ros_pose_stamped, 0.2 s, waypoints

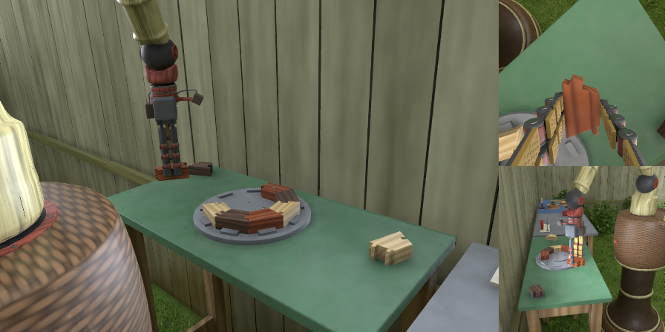R 515 329 104, 0 0 -100, 60 80 0, 46. Base. Camera -9 -478 416, 67 67 -33, 70 -72 -5
pose: {position: {x: 0.5147, y: 0.3286, z: 0.1039}, orientation: {x: -0.314, y: -0.949, z: -0.001, w: 0.002}}
gripper: {position: 0.0455}
base: {forward: 0.0000, left: 0.0000, turn_left: 0.000}

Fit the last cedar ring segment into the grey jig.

pose: {position: {x: 0.5192, y: 0.3049, z: 0.1040}, orientation: {x: -0.486, y: -0.874, z: 0.003, w: 0.001}}
gripper: {position: 0.0359}
base: {forward: -0.0001, left: 0.0000, turn_left: 0.000}
